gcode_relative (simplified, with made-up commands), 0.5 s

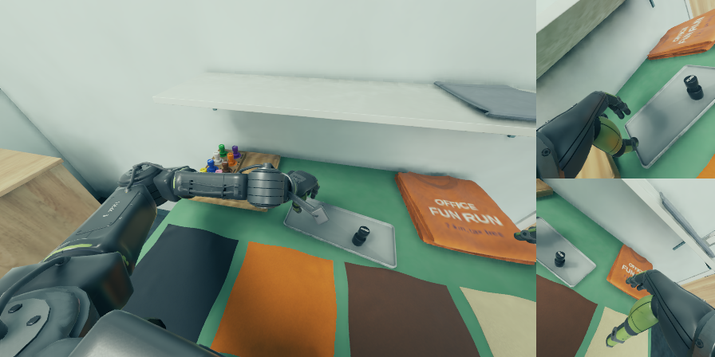R 343 -360 223, 0 0 -100, 100 0 0, 96, tips 15 -12 123, 21 106 124, 4 106 125, -13 107 122, -28 104 102. L 454 30 119, 24 -10 -97, -90 36 -26, 45, tips 16 -17 125, 24 -77 126, 6 -77 125, -10 -40 66, -22 -39 59. Base. Head 18 42. Camera 100 25 511, 71 23 -67, 31 -95 0

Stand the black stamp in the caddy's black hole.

T1 G91 G1 X0.1 Y-0.4 Z-0.2
T2 G91 G1 X-4.9 Y-95.0 Z-0.2 A0.1 B0.1 C-7.5 S44.9
